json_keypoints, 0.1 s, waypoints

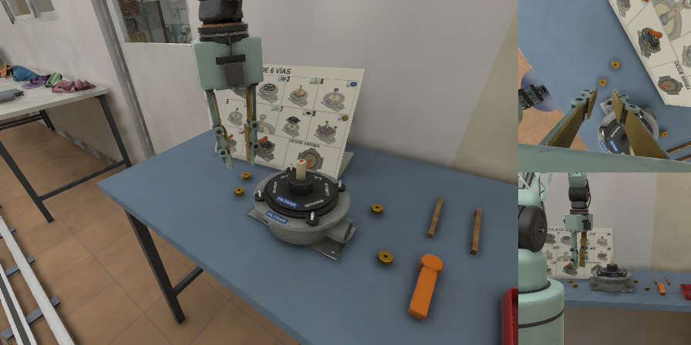R 639 -121 125, 0 -2 -100, 82 -57 1, 39. Base. Camera 276 -490 406, 64 55 -54, 62 -78 -6
{"arm": {"points": [639.8, -119.6, 245.5, 615.1, -104.5, 125.3, 663.8, -138.4, 125.7]}, "base": [0.0, 0.0, 0.000]}

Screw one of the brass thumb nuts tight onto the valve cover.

{"arm": {"points": [643.2, -108.9, 212.3, 616.3, -95.3, 92.4, 669.4, -121.6, 92.2]}, "base": [0.0, 1.0, 0.000]}
